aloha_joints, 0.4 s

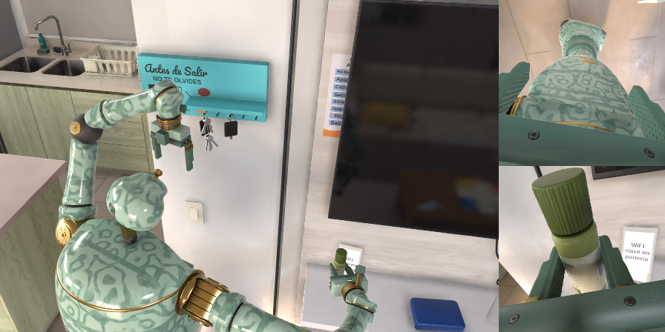R joints 35 84 -56 88 -4 42 -124, 500 -433 308, 76 62 -20, 64 -77 1, 38. L joints 153 15 -95 78 -90 145 -166, 279 55 692, 0 0 -100, 0 -100 0, 110. Torso joints 495. Camera -525 -694 1404, 71 43 -56, 52 -85 1
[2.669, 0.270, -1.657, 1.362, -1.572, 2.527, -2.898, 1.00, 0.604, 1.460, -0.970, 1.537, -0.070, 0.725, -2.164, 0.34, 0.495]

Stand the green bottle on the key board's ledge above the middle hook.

[2.669, 0.270, -1.657, 1.362, -1.572, 2.527, -2.899, 1.00, 0.655, 1.597, -0.872, 1.888, -0.092, 0.414, -1.840, 0.29, 0.495]
